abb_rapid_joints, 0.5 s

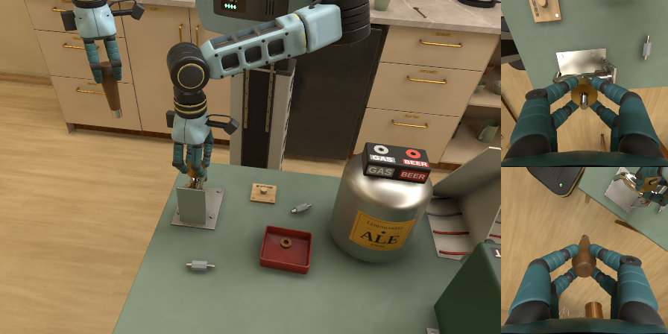R joints 94 48 -77 100 -84 105 -165, 474 -205 1108, 0 0 -100, 79 62 0, 11, tips 19 -14 130, 19 13 130, -19 12 130, -19 -13 130. L joints 94 6 -106 67 -80 77 61, 525 -7 953, 0 0 -100, 100 3 0, 15, tips 19 15 130, 19 -16 131, -19 -14 130, -19 14 131. Torso joints 738. Camera 1074 232 1464, -74 -16 -65, -25 97 4
T_ROB_R: MoveAbsJ [94.2,48.2,-77.2,100.3,-84.3,104.8,-165.1], vmax, fine, tool0;
T_ROB_R: g_MoveTo 11.1;
T_ROB_R: Set_thumb [18.5,-14.2,130.0];
T_ROB_R: Set_index [18.6,13.0,129.9];
T_ROB_R: Set_middle [-18.6,11.8,130.0];
T_ROB_R: Set_ring [-18.6,-12.7,130.5];
T_ROB_L: MoveAbsJ [93.9,5.6,-106.1,66.5,-80.2,77.1,61.3], vmax, fine, tool0;
T_ROB_L: g_MoveTo 15.5;
T_ROB_L: Set_thumb [19.1,15.4,130.2];
T_ROB_L: Set_index [18.6,-16.3,130.6];
T_ROB_L: Set_middle [-18.6,-14.2,130.0];
T_ROB_L: Set_ring [-18.6,13.6,130.8];
Set_torso [738.3];

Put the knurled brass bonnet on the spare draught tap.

T_ROB_R: MoveAbsJ [94.4,48.0,-77.2,100.0,-84.2,105.0,-165.2], vmax, fine, tool0;
T_ROB_R: g_MoveTo 0.3;
T_ROB_R: Set_thumb [17.7,-5.4,126.9];
T_ROB_R: Set_index [22.6,-1.0,123.0];
T_ROB_R: Set_middle [-13.6,-0.2,124.2];
T_ROB_R: Set_ring [-13.6,0.4,124.4];
T_ROB_L: MoveAbsJ [92.7,6.1,-104.2,66.6,-82.0,78.3,-12.1], vmax, fine, tool0;
T_ROB_L: g_MoveTo 0.4;
T_ROB_L: Set_thumb [18.2,6.6,127.2];
T_ROB_L: Set_index [18.6,0.4,123.8];
T_ROB_L: Set_middle [-18.6,0.5,123.3];
T_ROB_L: Set_ring [-18.6,-3.3,123.9];
Set_torso [736.7];
